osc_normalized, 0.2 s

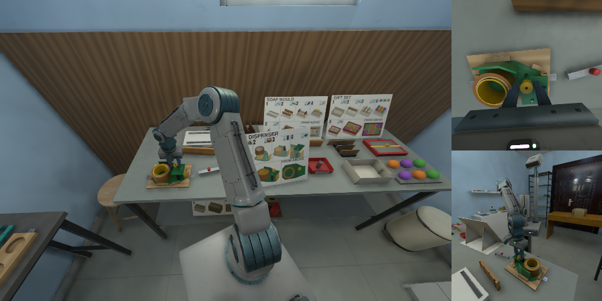R 581 145 87, 0 0 -100, -39 -92 0, 33. Base. Head -25 46. Camera -3 116 732, 63 -29 -72, -42 -91 0

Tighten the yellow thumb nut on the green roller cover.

[0.000, 0.000, 0.000, 0.000, 0.000, 0.000, 0.40, 0.000, 0.000, 0.000, 0.000, 0.000]
